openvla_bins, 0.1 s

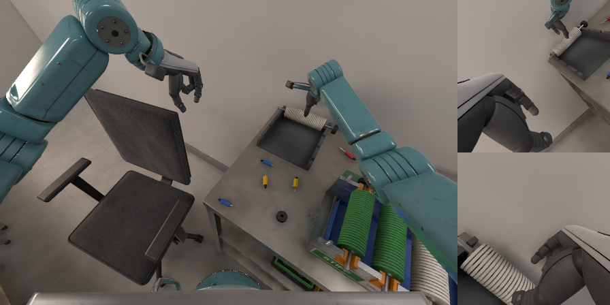R 311 -171 674, 6 55 83, 57 -71 42, 33, tips 15 14 124, 15 80 126, 6 44 74. L -101 -129 452, 0 62 78, -60 63 -50, 19, tips 15 -23 124, 15 -70 126, 6 -43 75. Base. Head 0 52. Camera 1358, 0 -62 -78

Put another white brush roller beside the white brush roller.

128 132 134 128 128 128 88 128 128 128 128 128 128 128 128 128 128 128 128 128 128 128 51 128 128 128 128 128 128 128 128 128 128 128 128 128 128
